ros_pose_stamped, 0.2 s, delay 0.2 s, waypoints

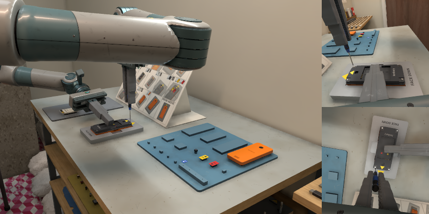R 551 -272 115, 0 0 -100, 43 90 0, 12. L 505 -216 40, -27 -90 -33, -96 29 0, 0. Base. Camera -183 -811 402, 82 47 -33, 50 -87 0
right_pose: {position: {x: 0.5513, y: -0.2720, z: 0.1145}, orientation: {x: -0.220, y: -0.976, z: 0.000, w: 0.000}}
right_gripper: {position: 0.0121}
left_pose: {position: {x: 0.5049, y: -0.2161, z: 0.0396}, orientation: {x: 0.487, y: -0.656, z: 0.345, w: 0.462}}
left_gripper: {position: 0.0000}
base: {forward: 0.0000, left: 0.0000, turn_left: 0.000}

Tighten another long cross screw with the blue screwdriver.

right_pose: {position: {x: 0.5511, y: -0.2721, z: 0.1145}, orientation: {x: 0.079, y: -0.997, z: 0.000, w: 0.000}}
right_gripper: {position: 0.0001}
left_pose: {position: {x: 0.5048, y: -0.2160, z: 0.0394}, orientation: {x: 0.488, y: -0.658, z: 0.343, w: 0.459}}
base: {forward: 0.0001, left: -0.0001, turn_left: 0.001}
